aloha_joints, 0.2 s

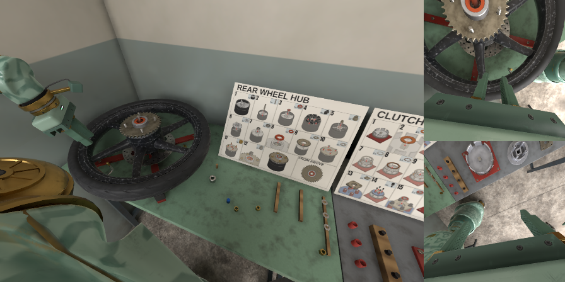R joints 30 137 -22 114 161 -93 29, 313 -477 341, 1 1 -100, 1 -100 -1, 110. L joints 64 134 -75 118 -81 70 -73, 221 560 193, 22 -13 -97, -54 -84 -1, 27. Torso joints 292. Base. Head 35 45. Camera 151 47 530, 58 41 -71, 57 -82 0
[1.119, 2.338, -1.315, 2.060, -1.405, 1.215, -1.274, 0.24, 0.522, 2.388, -0.388, 1.985, 2.803, -1.632, 0.504, 1.00, 0.292, 0.000, 0.000, 0.000, 0.610, 0.785]

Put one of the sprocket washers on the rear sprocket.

[1.318, 2.506, -1.580, 2.048, -1.275, 1.089, -1.355, 0.24, 0.522, 2.389, -0.387, 1.985, 2.802, -1.631, 0.505, 1.00, 0.292, 0.000, 0.000, 0.000, 0.607, 0.786]
